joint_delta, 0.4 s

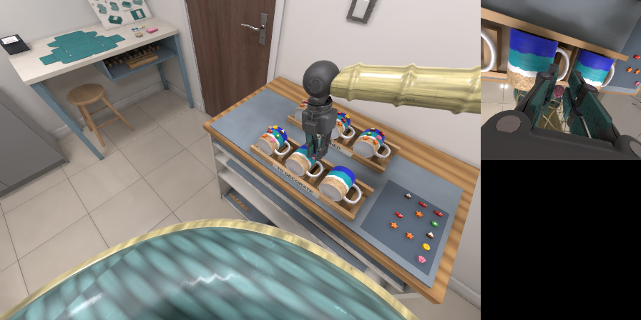R joints 106 20 76 111 104 94 -79, 593 36 950, -7 -29 -95, -22 -93 30, 19. Torso joints 599. Base. Camera 114 38 1439, 52 31 -80, 52 -86 0

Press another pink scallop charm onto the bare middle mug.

R487407493431519527516481 T501 B500500500
